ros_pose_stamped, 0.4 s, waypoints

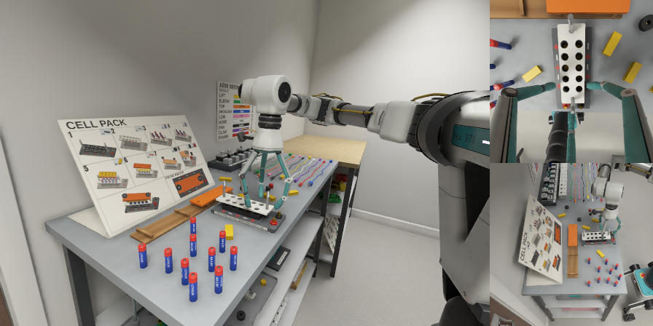R 429 -149 62, 2 3 -100, -62 -79 -3, 74, tips 0 -43 199, 38 22 200, -37 21 199. Base. Camera 278 393 325, 35 -90 -27, -93 -37 5
pose: {position: {x: 0.4293, y: -0.1489, z: 0.0621}, orientation: {x: -0.945, y: 0.327, z: -0.003, w: 0.016}}
gripper: {position: 0.0737}
thumb: {thumb_x: 0.0000, thumb_y: -0.0433, thumb_z: 0.1994}
index: {index_x: 0.0378, index_y: 0.0219, index_z: 0.1998}
middle: {middle_x: -0.0370, middle_y: 0.0214, middle_z: 0.1993}
base: {forward: 0.0000, left: 0.0000, turn_left: 0.000}

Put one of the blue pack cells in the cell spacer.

pose: {position: {x: 0.4314, y: -0.1420, z: 0.0649}, orientation: {x: -0.945, y: 0.327, z: -0.002, w: 0.016}}
gripper: {position: 0.0661}
thumb: {thumb_x: 0.0000, thumb_y: -0.0383, thumb_z: 0.1994}
index: {index_x: 0.0328, index_y: 0.0189, index_z: 0.1998}
middle: {middle_x: -0.0320, middle_y: 0.0183, middle_z: 0.1993}
base: {forward: 0.0000, left: 0.0001, turn_left: 0.000}
